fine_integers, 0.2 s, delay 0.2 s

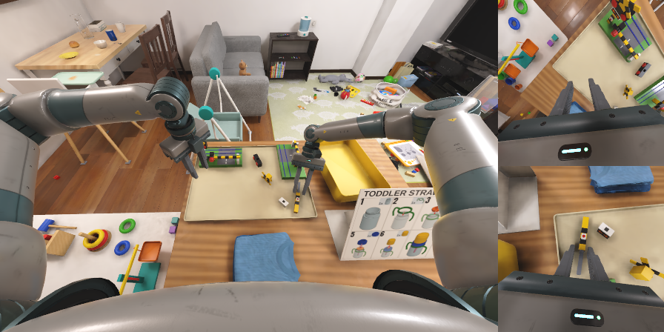R 489 -238 28, -55 17 -82, 29 96 0, 31. L 463 158 240, 0 0 -100, 81 -58 0, 39. Camera 131 -2 697, 60 -1 -80, -2 -100 0
48886,-23821,2795,-3670,-25066,-1175,3122,46329,15839,23964,27902,14346,32,3854

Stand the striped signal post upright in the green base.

48682,-23766,2439,-3674,-25078,-1182,22,46328,15848,23962,27901,14344,30,3854
